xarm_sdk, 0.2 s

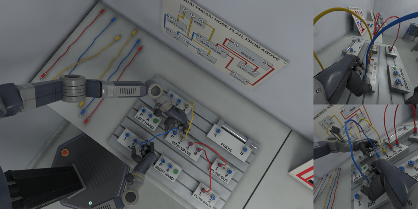R 401 -59 90, 12 90 -41, 98 -16 -7, 2, tips 18 34 107, 19 57 108, 7 45 63, -11 43 57, -22 41 51. L 552 -104 74, -40 -55 -74, -81 58 0, 13, tips 17 -27 107, 18 -67 108, 6 -43 74, -10 -41 64, -21 -39 59. Base. Camera 423 -157 1237, 10 17 -98, 87 -50 0
right.set_servo_cartesian([401.1, -59.3, 89.7, -169.8, -65.2, 71.6])
right.set_gripper_position(20)
right.move_thumb(17.8, 33.8, 106.6)
right.move_index(18.8, 57.3, 108.1)
right.move_middle(6.8, 44.9, 63.3)
right.move_ring(-10.5, 42.6, 56.8)
right.move_little(-22.0, 41.1, 51.1)
left.set_servo_cartesian([551.8, -103.7, 73.9, 179.7, -42.5, -125.4])
left.set_gripper_position(118)
left.move_thumb(17.3, -26.9, 106.6)
left.move_index(17.5, -67.2, 107.8)
left.move_middle(6.4, -43.2, 73.9)
left.move_ring(-9.6, -40.6, 64.3)
left.move_little(-21.3, -38.7, 59.2)
base.move(0.0, 0.0, 0.0)

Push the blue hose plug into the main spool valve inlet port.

right.set_servo_cartesian([401.6, -59.4, 89.8, -169.8, -65.2, 71.6])
right.set_gripper_position(0)
right.move_thumb(18.4, 39.3, 104.0)
right.move_index(19.4, 52.7, 105.6)
right.move_middle(6.8, 44.8, 63.4)
right.move_ring(-10.7, 42.6, 56.9)
right.move_little(-21.7, 41.0, 51.1)
left.set_servo_cartesian([552.2, -103.1, 74.4, 179.8, -42.5, -125.5])
left.move_thumb(17.4, -27.0, 106.4)
left.move_index(17.6, -67.0, 107.8)
left.move_middle(6.4, -43.3, 74.4)
left.move_ring(-9.6, -40.7, 65.7)
left.move_little(-21.0, -38.7, 59.2)
